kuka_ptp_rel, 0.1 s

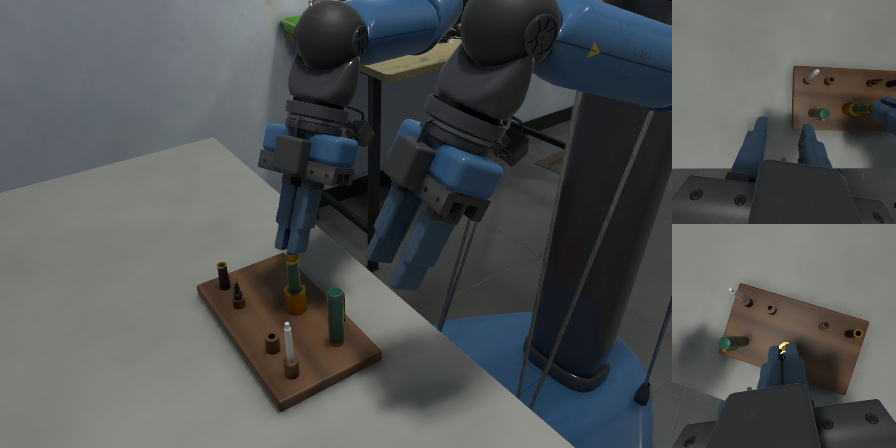R joints -23 8 91 0 -72 -1, 544 -18 113, 40 18 -90, 41 -91 0, 6. L joints -11 1 108 0 -83 0, 521 129 158, 42 -9 -90, -20 -98 0, 36. Torso joints 754. Base. Camera 806 441 473, -48 -69 -54, -81 59 -3

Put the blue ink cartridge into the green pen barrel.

R: GRIP(26.9)
